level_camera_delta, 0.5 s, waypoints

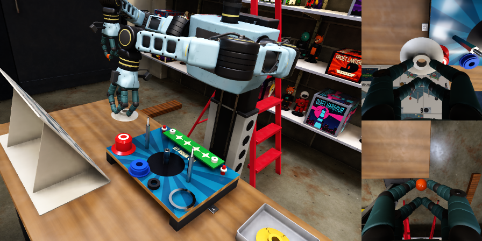R -264 313 1080, 0 100 0, -68 0 73, 16, tips 19 -17 131, 19 15 130, -19 6 128, -19 -6 128. L -153 376 703, -16 98 -14, 68 1 -73, 27, tips 19 21 131, 19 -22 131, -19 -6 126, -19 7 126. Base. Camera 534, 5 49 87, 99 -10 0

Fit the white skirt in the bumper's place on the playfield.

R500500500500500500485t500510496i495485494m500493497r500507497 L595456419500500499485t500488496i500519493m500503498r500497498 B500500500
